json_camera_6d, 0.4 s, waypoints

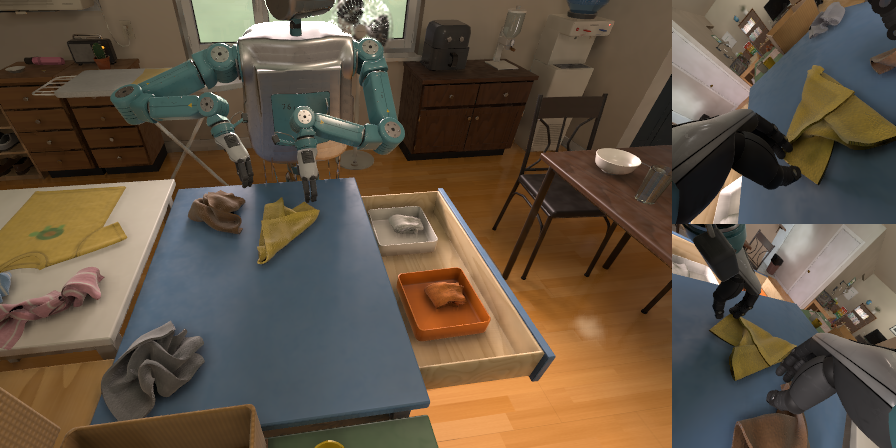R -270 -130 1050, 4 82 57, 54 46 -70, 24, tips 15 27 125, 21 67 125, 4 67 125. L -86 -89 1086, 0 79 61, -27 -58 77, 23, tips 15 -28 125, 21 -66 126, 4 -65 126. Base. Camera 785, 1 -78 -63
{"right": {"position": [-0.270, -0.130, 1.050], "rotation": [0.840, -0.340, 0.423, 0.541, 0.464, -0.701], "gripper": 0.024, "thumb": [0.015, 0.027, 0.125], "index": [0.021, 0.067, 0.125], "middle": [0.004, 0.067, 0.125]}, "left": {"position": [-0.086, -0.089, 1.086], "rotation": [-0.962, 0.167, -0.215, -0.272, -0.584, 0.765], "gripper": 0.023, "thumb": [0.015, -0.028, 0.125], "index": [0.021, -0.066, 0.126], "middle": [0.004, -0.065, 0.126]}, "base": [0.000, 0.000, 0.000]}

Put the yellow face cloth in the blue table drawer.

{"right": {"position": [-0.269, -0.130, 1.050], "rotation": [0.840, -0.340, 0.423, 0.541, 0.464, -0.701], "gripper": 0.024, "thumb": [0.015, 0.027, 0.125], "index": [0.021, 0.067, 0.125], "middle": [0.004, 0.067, 0.125]}, "left": {"position": [-0.098, -0.088, 1.092], "rotation": [-0.960, 0.169, -0.221, -0.279, -0.587, 0.760], "gripper": 0.023, "thumb": [0.015, -0.028, 0.125], "index": [0.021, -0.066, 0.126], "middle": [0.004, -0.065, 0.126]}, "base": [0.000, 0.000, 0.000]}
